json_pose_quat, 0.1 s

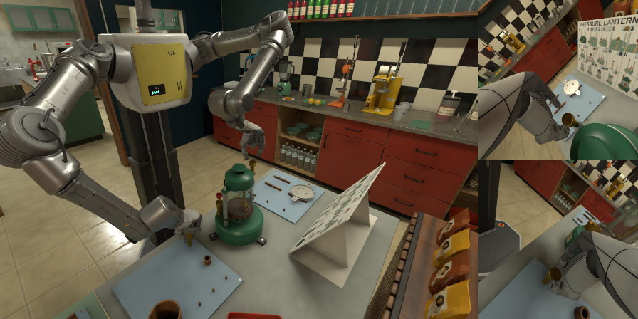R 451 -192 60, -2 0 -100, -18 98 0, 11, tips 15 31 134, 17 69 136, 7 48 67, -11 46 60. L 521 79 310, 0 0 -100, -26 -97 0, 23, tips 14 -24 134, 17 -78 136, 7 -47 80, -11 -44 72. Base. Camera 980 -506 700, -59 65 -48, 74 67 0
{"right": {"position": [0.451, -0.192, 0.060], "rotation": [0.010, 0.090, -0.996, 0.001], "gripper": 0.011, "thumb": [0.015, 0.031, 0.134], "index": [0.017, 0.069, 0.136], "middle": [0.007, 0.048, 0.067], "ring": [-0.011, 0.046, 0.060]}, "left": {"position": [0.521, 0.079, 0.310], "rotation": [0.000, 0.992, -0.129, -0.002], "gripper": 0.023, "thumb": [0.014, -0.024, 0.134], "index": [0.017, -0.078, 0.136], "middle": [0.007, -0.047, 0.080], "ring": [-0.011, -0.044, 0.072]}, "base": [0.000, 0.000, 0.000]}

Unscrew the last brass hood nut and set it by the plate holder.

{"right": {"position": [0.450, -0.192, 0.060], "gripper": 0.000, "thumb": [0.015, 0.048, 0.129], "index": [0.019, 0.054, 0.131], "middle": [0.007, 0.048, 0.068], "ring": [-0.011, 0.045, 0.061]}, "left": {"position": [0.521, 0.079, 0.309], "thumb": [0.014, -0.023, 0.134], "middle": [0.007, -0.047, 0.081], "ring": [-0.011, -0.044, 0.071]}}
